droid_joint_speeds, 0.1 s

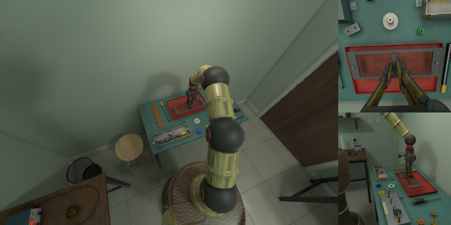R joints 9 44 28 67 -1 42 -21, 712 -111 830, -1 -1 -100, -21 98 0, 13. Torso joints 266. Base. Camera 51 180 1745, 54 -8 -83, -15 -99 0

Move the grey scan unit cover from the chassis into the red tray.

[0.01, 0.24, 0.01, -0.15, 0.00, -0.10, 0.00, 0.94, 0.000, 0.000, 0.000, 0.00]
